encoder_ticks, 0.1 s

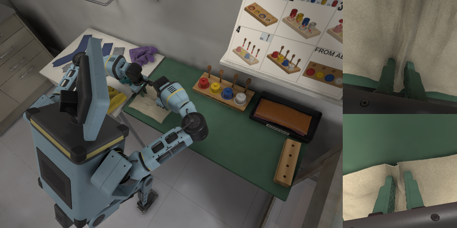R joints 133 29 -101 103 96 -82 159, 505 -110 813, 0 -1 -100, -100 -5 0, 15. L joints 127 25 -93 101 92 -87 -12, 501 78 813, 0 0 -100, -100 -4 0, 15. Torso joints 288. Base. Camera 93 -624 1813, 33 40 -85, 59 -79 -15
3559,2383,902,3218,3135,1112,3862,15,3492,2335,986,3195,3093,1053,1911,15,288,0,0,2048

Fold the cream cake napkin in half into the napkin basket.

3556,2384,900,3218,3132,1114,3861,9,3488,2337,983,3198,3088,1057,1911,9,288,0,0,2048
